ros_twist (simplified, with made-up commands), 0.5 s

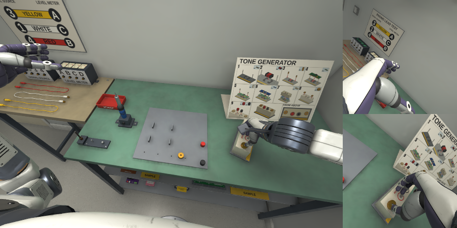R 458 -235 955, 0 0 -100, 100 -3 0, 35, tips 15 22 124, 24 72 125, 6 72 125, -10 40 65, -22 39 59. L 443 400 1247, 76 -56 -33, -61 -79 -6, 96, tips 15 12 123, 21 -106 124, 4 -106 125, -13 -107 122, -28 -104 102. Base. Camera 126 12 1446, 64 10 -76, 15 -99 0

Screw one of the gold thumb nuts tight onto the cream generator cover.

right_twist: {linear: {x: -0.021, y: -0.005, z: -0.014}, angular: {x: 0.00, y: 0.00, z: 0.00}}
right_gripper: {position: 0.036}
right_thumb: {thumb_x: 0.000, thumb_y: 0.000, thumb_z: 0.000}
right_index: {index_x: 0.000, index_y: 0.000, index_z: 0.000}
right_middle: {middle_x: 0.000, middle_y: 0.000, middle_z: 0.000}
right_ring: {ring_x: 0.000, ring_y: 0.000, ring_z: 0.002}
right_little: {little_x: 0.000, little_y: 0.000, little_z: 0.000}
left_twist: {linear: {x: 0.000, y: 0.000, z: 0.000}, angular: {x: 0.00, y: 0.00, z: 0.00}}
left_gripper: {position: 0.096}
left_thumb: {thumb_x: 0.000, thumb_y: 0.000, thumb_z: 0.000}
left_index: {index_x: 0.000, index_y: 0.000, index_z: 0.000}
left_middle: {middle_x: 0.000, middle_y: 0.000, middle_z: 0.000}
left_ring: {ring_x: 0.000, ring_y: 0.000, ring_z: 0.000}
left_little: {little_x: 0.000, little_y: 0.000, little_z: 0.000}
cmd_vel: {linear: {x: 0.000, y: 0.000}, angular: {z: 0.000}}
